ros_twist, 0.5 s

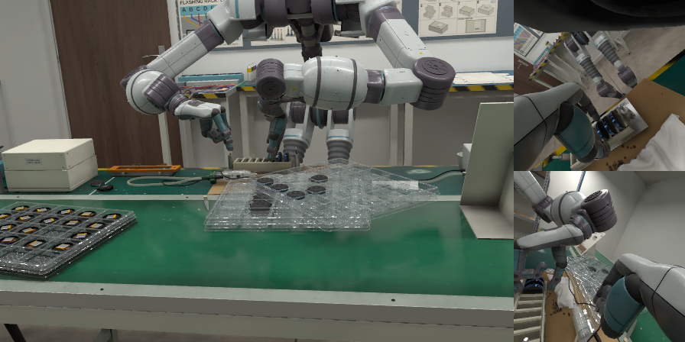R 645 -75 111, -1 45 -89, 41 82 41, 0, tips 30 54 100, 26 60 154, 8 54 93. L 513 14 61, 10 -16 -98, 98 18 7, 29, tips 21 -24 153, 22 -93 155, 9 -54 92. Base. Camera 1962 519 441, -90 -35 -27, -34 94 -6

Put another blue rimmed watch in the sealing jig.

right_twist: {linear: {x: 0.000, y: 0.001, z: 0.000}, angular: {x: 0.00, y: 0.00, z: -0.01}}
right_gripper: {position: 0.000}
right_thumb: {thumb_x: 0.000, thumb_y: 0.000, thumb_z: 0.000}
right_index: {index_x: 0.000, index_y: 0.000, index_z: 0.000}
right_middle: {middle_x: 0.000, middle_y: 0.000, middle_z: 0.000}
left_twist: {linear: {x: 0.049, y: 0.048, z: 0.104}, angular: {x: 0.09, y: 0.11, z: 0.44}}
left_gripper: {position: 0.029}
left_thumb: {thumb_x: 0.000, thumb_y: 0.000, thumb_z: 0.000}
left_index: {index_x: 0.000, index_y: 0.000, index_z: 0.000}
left_middle: {middle_x: 0.000, middle_y: 0.000, middle_z: 0.000}
cmd_vel: {linear: {x: 0.000, y: 0.000}, angular: {z: 0.000}}
